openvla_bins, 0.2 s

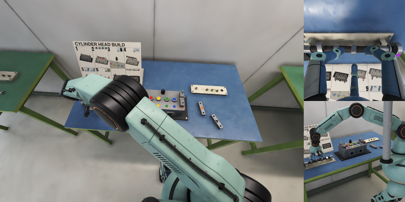R -323 4 754, 3 19 98, -83 -54 13, 55, tips 0 -36 146, 31 18 147, -31 18 146. Base. Camera 736, 0 -49 -87

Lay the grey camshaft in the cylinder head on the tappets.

128 136 141 129 128 129 100 128 128 128 128 128 128 128 128 128 128 128 128
